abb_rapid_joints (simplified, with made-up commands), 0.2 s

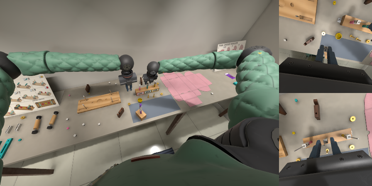R joints 86 60 -105 121 -120 68 -110, 699 -282 125, 32 0 -95, -1 -100 0, 31. L joints 91 21 -99 116 87 -82 95, 597 -94 206, 0 0 -100, 1 -100 0, 13. Torso joints 721. Base. Head -17 49. Camera 139 -28 696, 62 -20 -76, -30 -95 0
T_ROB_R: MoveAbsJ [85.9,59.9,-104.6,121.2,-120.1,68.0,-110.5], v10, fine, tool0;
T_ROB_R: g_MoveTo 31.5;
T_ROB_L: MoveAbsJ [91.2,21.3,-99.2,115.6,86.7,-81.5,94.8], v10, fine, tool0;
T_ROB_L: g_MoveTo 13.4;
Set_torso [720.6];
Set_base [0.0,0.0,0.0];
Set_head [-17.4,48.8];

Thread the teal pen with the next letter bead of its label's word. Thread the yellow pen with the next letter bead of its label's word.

T_ROB_R: MoveAbsJ [88.0,60.5,-103.0,122.4,-117.2,70.3,-111.5], v200, fine, tool0;
T_ROB_L: MoveAbsJ [91.2,21.3,-99.2,115.7,86.7,-81.5,94.9], v10, fine, tool0;
T_ROB_L: g_MoveTo 8.5;
